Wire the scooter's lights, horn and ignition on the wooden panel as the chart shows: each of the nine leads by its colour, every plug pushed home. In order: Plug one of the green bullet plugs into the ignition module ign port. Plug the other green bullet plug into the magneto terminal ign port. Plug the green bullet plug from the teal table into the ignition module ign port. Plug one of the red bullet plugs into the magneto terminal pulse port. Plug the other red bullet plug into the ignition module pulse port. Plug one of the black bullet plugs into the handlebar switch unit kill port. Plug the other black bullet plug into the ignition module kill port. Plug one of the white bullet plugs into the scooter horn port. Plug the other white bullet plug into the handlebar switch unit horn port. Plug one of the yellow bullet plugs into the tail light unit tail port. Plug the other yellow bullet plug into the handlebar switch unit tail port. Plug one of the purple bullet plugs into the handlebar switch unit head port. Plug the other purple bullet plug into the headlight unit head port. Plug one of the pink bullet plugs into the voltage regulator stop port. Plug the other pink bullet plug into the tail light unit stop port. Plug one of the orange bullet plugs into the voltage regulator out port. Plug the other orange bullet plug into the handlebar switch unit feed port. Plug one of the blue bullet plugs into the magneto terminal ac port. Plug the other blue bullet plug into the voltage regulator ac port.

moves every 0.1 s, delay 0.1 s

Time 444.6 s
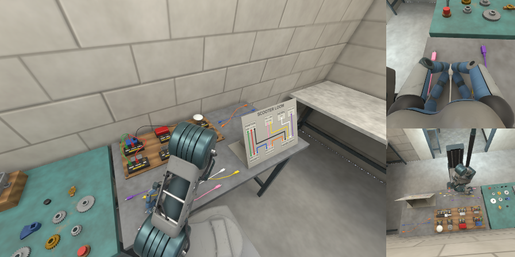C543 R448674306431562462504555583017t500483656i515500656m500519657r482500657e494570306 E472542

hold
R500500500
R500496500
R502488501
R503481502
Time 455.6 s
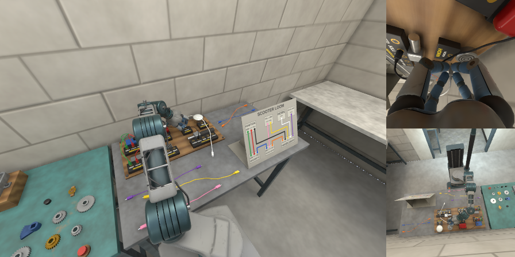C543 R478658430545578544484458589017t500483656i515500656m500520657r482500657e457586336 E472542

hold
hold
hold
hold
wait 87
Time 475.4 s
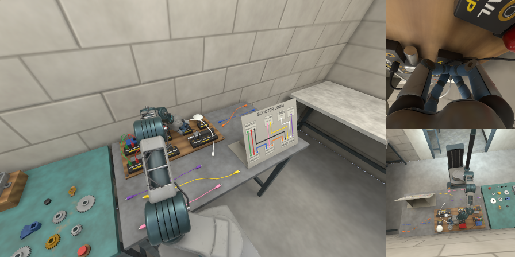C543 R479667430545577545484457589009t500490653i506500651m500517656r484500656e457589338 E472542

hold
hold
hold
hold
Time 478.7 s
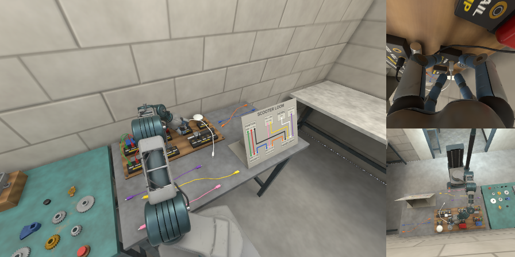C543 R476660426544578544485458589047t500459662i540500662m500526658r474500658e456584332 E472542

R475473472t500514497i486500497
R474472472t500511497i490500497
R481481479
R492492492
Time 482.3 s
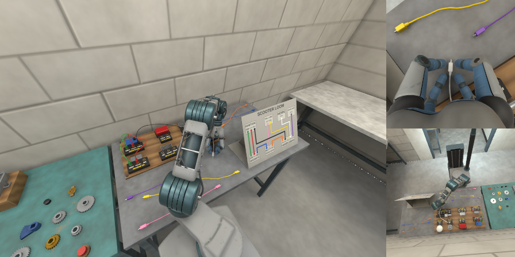C543 R525672382494593463441526576032t500474657i525500657m500525657r475500657e501580348 E472542

R500509497
R500506500
R500504500
Rr499500500
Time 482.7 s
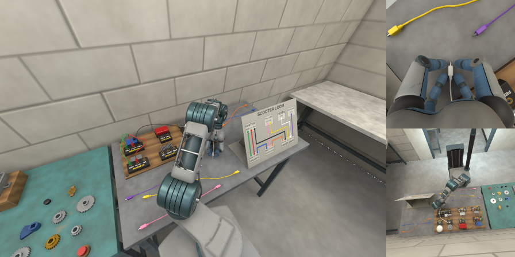C543 R525674382493593463442526577031t500475657i526500658m500525657r476500657e502581348 E472542

hold
Rm500501500
Rt500503500i496500500m500497500r502500500
Rt500505500i495500500m500496500r504500500
Rt500505500i495500500
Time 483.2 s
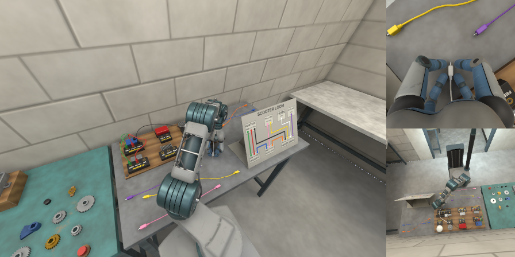C543 R525674382493593463442526577026t500477657i523500658m500522657r478500657e502581348 E472542

Rt500505500i495500500m500496501r504500501
Rt500505500i495500500m500496501r504500501
Rt500501500i498500499m500499500r501500500
Rt500501499i497500498m500497498r503500498
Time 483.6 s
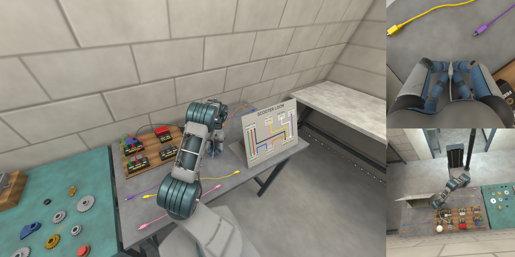C543 R525674382493593463442526577018t500483657i518500658m500520658r480500658e502581348 E472542

hold
Rm500497498
hold
hold
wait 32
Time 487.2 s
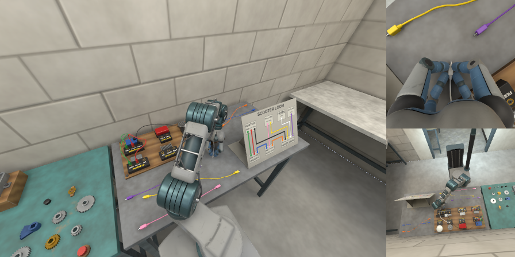C543 R525675382493593463442526577017t500483657i516500656m500519657r481500657e502581348 E472542

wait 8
R500501500
hold
hold
hold
hold
hold
hold
R500502500
hold
R500503500
R500504500
hold
R500502500
R500499500
R500492501
R500483502
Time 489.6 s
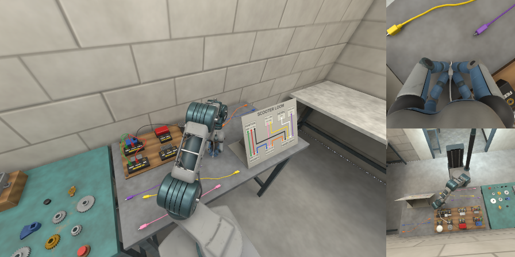C543 R525674382493593463442526577018t500483657i516500656m500519657r481500657e502581348 E472542

R501477504
R501477505
R501484504
hold
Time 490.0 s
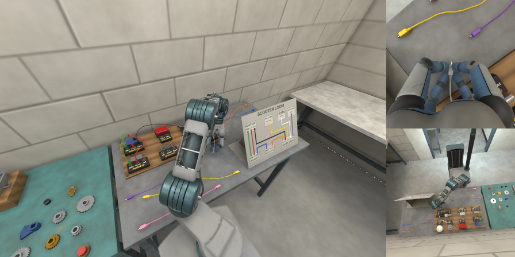C543 R525665383493593463442526577018t500483657i516500656m500520657r481500657e501577348 E472542

hold
hold
R500500500
hold
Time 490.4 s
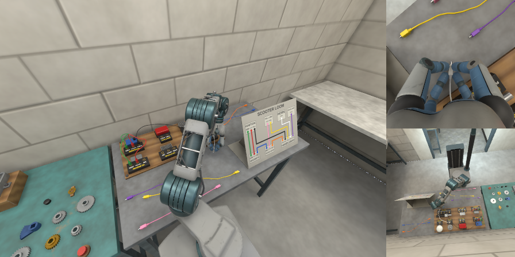C543 R525665383493593463442526577018t500483657i516500656m500520657r481500657e501577348 E472542

hold
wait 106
R500488501506498499500e494495487
R499476503512496498500e488487472
R497470507517495497500e486484464
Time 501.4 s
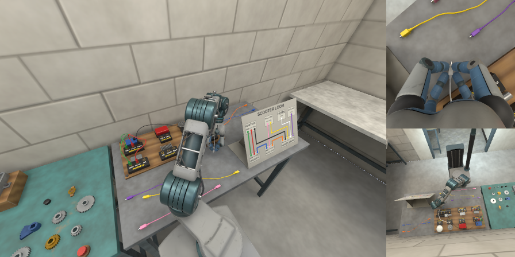C543 R525662384495595468441523577018t500483657i516500656m500520657r481500657e499575342 E472542

R497473512520494497500
R497477518523493498500
R496481521524492498500
R495487523524493499500
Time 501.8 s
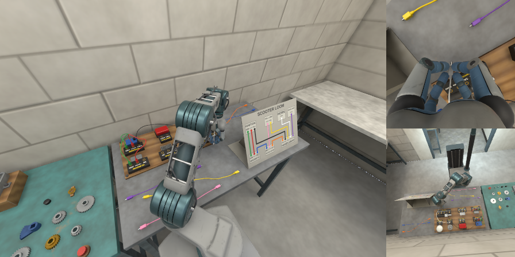C543 R524651391500600497434502575018t500483657i516500656m500520657r481500657e495568327 E472542

R495492526523493500500
R495497526524493500500
R496502526524493501500
R496507524524493501500
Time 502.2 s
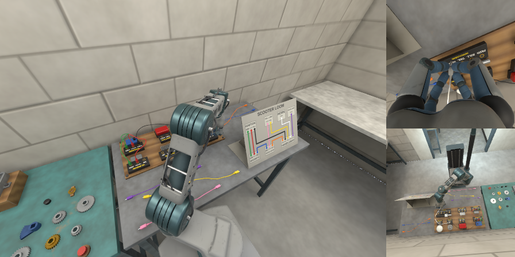C543 R522648402500595531427479565018t500483657i516500656m500520657r481500657e494566319 E472542

R497512522524493502500
R497517517524493502500
R498519513522493503500
R499519508518495503500
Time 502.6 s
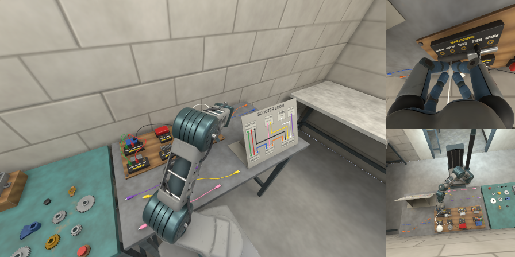C543 R520653412493580560422458546018t500483657i516500656m500520657r481500657e498568317 E472542

R500518504513497502500
R500512501
R500505500502499500500
hold
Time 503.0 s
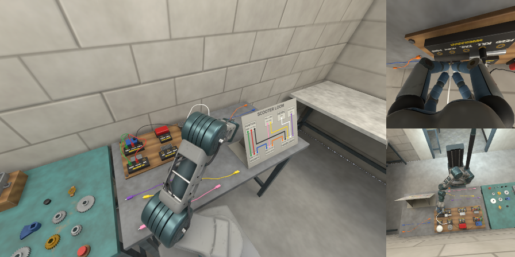C543 R520658414489569571421450536018t500483657i516500656m500520657r481500657e502571317 E472542

hold
hold
hold
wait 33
R500507498
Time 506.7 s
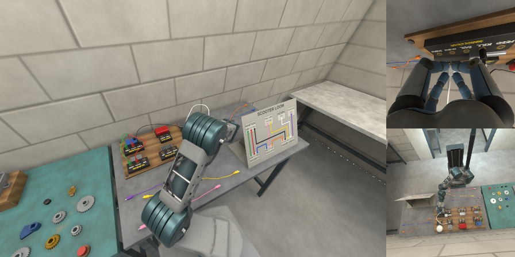C543 R520659414488569571421450535018t500483657i516500656m500520657r481500657e502571317 E472542

R499514496
R499514497
R499510499
R499506502
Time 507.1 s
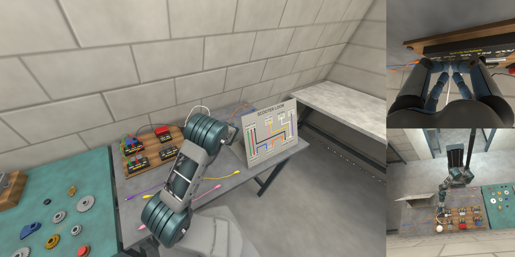C543 R520664413489569571421450535018t500483657i516500656m500520657r481500657e503573319 E472542

R499503503e500505500
R500501502
R500502499
R501501498
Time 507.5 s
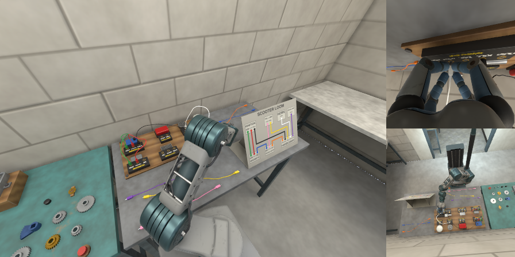C543 R520665413488569571421450535018t500483657i516500656m500520657r481500657e503575319 E472542

R500501496
R500501495
R501501495
hold
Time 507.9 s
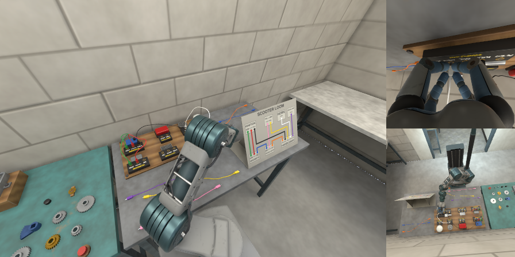C543 R520665411489569571421450535018t500483657i516500656m500520657r480500657e503574318 E472542

hold
hold
hold
hold
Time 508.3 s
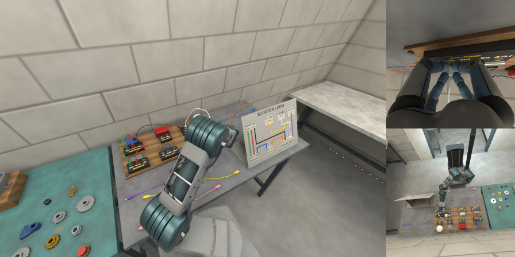C543 R520665411488569571421450535018t500483657i516500656m500520657r480500657e503574317 E472542

hold
hold
hold
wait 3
Rt500506497i491500496m500489495r511500495
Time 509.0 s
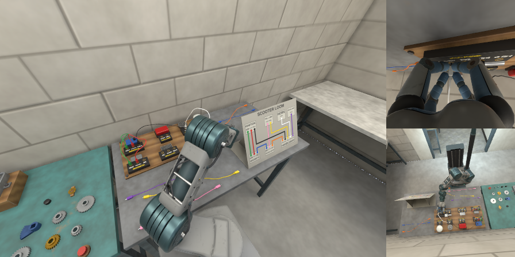C543 R520665411488569571421450535018t500483657i516500656m500520657r480500657e503574317 E472542

R500501500t500514492i479500488m500477487r523500487
R500502501t500520487i470500479m500466477r534500477
R500503501t500514491i479500484m500470480r530500480
R499505501t500506496i489500492m500479487r522500487
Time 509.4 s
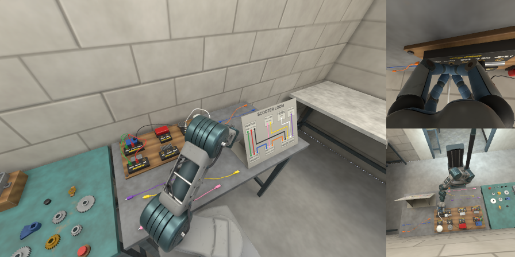C543 R520665412488569571421450535008t500490653i507500651m500517656r483500656e504574318 E472542

R499508500t500500499i498500498m500487493r513500493
R499510500t500494503i507500503m500496498r504500498
R500513500t500492504i510500504m500499500r501500500
R500514500t500494503
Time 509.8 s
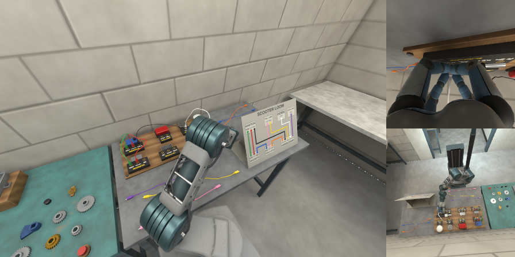C543 R520667412489569572421450535013t500487654i512500653m500519656r481500656e504575319 E472542

R499511500t500502499i493500496m500485493r515500493
Rt500511494i480500487m500472483r528500483
Rt500515491i475500482m500466477r534500477
Rt500512492r530500478
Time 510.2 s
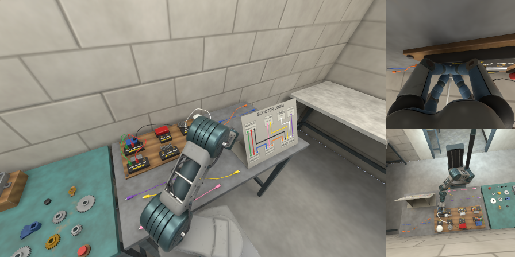C543 R520668412489569572420450535009t500491651i508500651m500518656r485500655e505576319 E472542

Ri478500484
hold
Rt500512493i478500484
R500501501500500500500
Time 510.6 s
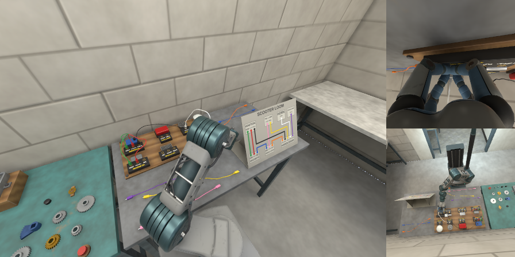C543 R520668412489568572420450535009t500491651i508500651m500518656r485500655e505576319 E472542

hold
R500501501
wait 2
R500500500
hold
Rt500511492i479500484
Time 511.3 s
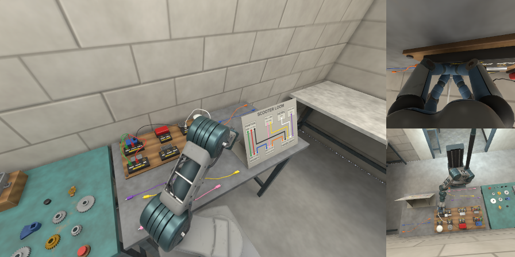C543 R520668412489569572420450535009t500490651i508500651m500518656r485500655e505576319 E472542

hold
R500501500t500509494i481500486m500468479r528500481
R499504500499500500500t500500499i493500495m500480488r516500490
R499507499t500487504i511500503m500497498r499500499
Rt500481506i520500506m500506501r490500502
Rt500480508i520500507m500507502r489500503
Rt500479509i520500508m500507501r490500503
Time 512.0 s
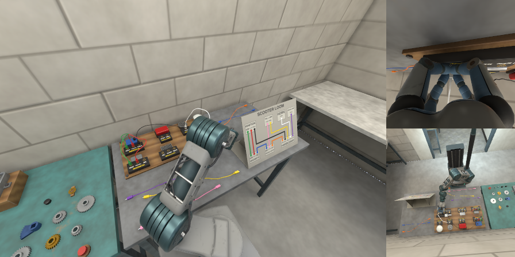C543 R520668412489568572420451534016t500487651i512500651m500522657r480500656e504576319 E472542

Rt500479509i520500508m500504501r495500502
R500510499t500479508i521500508m500501500r499500500
R500509499t500478509i521500509m500499500r501500500
R500509499t500477508i522500508
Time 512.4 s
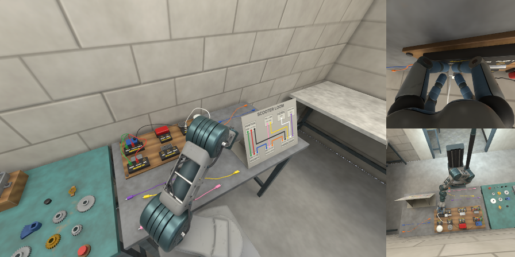C543 R520667412489568572420451534026t500482654i517500653m500527658r473500658e504575319 E472542

R500508499t500477508i522500509
R501506499t500478507i522500508
R501504499t500478507i522500507
R500501499t500480505
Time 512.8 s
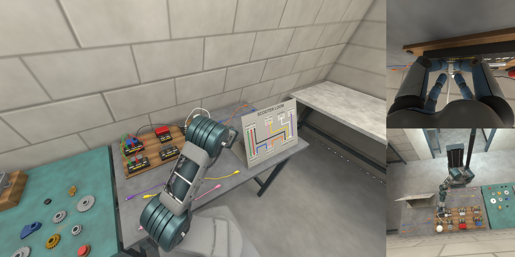C543 R520665412489568572420451534032t500475658i524500658m500526658r474500658e504574318 E472542

R500496496498500501500
R502490489t500487502
R504483481t500493501i509500502
R505475477t500504499i499500499e494481480
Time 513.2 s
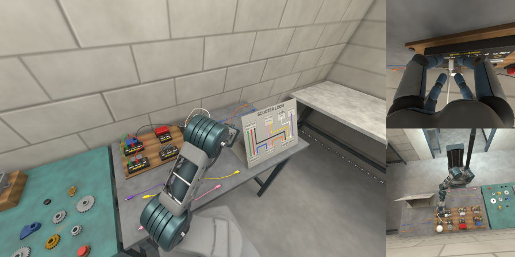C543 R520661408489569571421451535048t500459662i540500662m500526658r474500658e502571313 E472542

R504475479t500513497i488500497e493481483
R502486488t500514496i486500496e495488491
Rt500510497i489500497
Ri494500498
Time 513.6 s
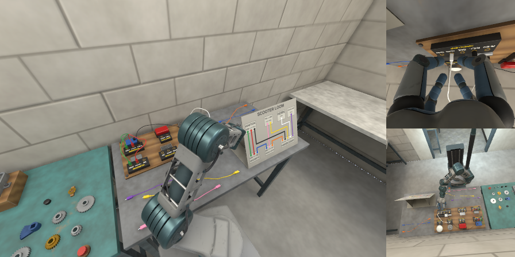C543 R522653402489569571421450535036t500471659i530500659m500526658r474500658e500565309 E472542

hold
R500500504498500500500t500498500i501500499m500503500r497500500
R499501513493500499500
R497504521488500499500
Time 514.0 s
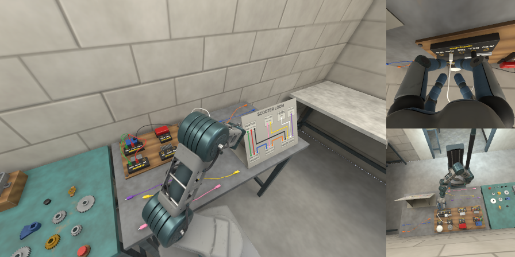C543 R522653403489571570421451536035t500473658i527500658m500527658r473500658e500566311 E472542

R496509524486501499500
R496511520488501499500
R498507511
hold
